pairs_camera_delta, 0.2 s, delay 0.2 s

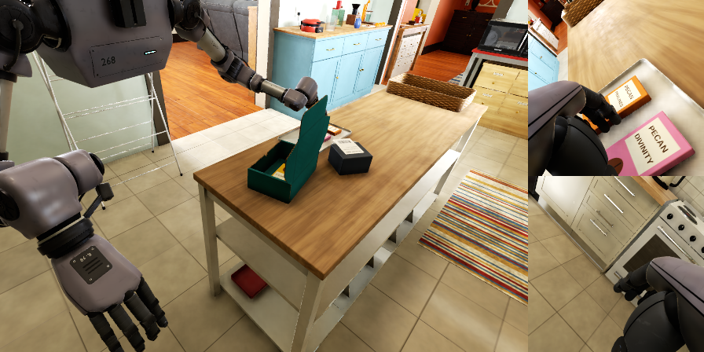R -211 207 442, -5 81 58, 85 34 -40, 96, tips 15 -12 123, 26 105 124, 5 106 125, -16 106 122, -40 102 103. L 237 -219 1262, -5 81 58, -68 39 -62, 75, tips 15 -2 124, 25 -92 125, 5 -92 126, -15 -92 122, -37 -92 108. Base. Camera 592, 5 -81 -58

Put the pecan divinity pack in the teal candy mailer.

R: position x=+0 y=+0 z=+0 | L: position x=-1 y=+19 z=+15 rotation rx=+0.1 ry=+0.2 rz=-0.2 grip=-1 thumb thumb_x=+0 thumb_y=+0 thumb_z=+0 index index_x=+0 index_y=+1 index_z=+0 middle middle_x=+0 middle_y=+0 middle_z=+0 ring ring_x=+0 ring_y=+0 ring_z=+0 little little_x=+0 little_y=+0 little_z=+0 | base forward=+0 left=+0 turn_left=+0.0
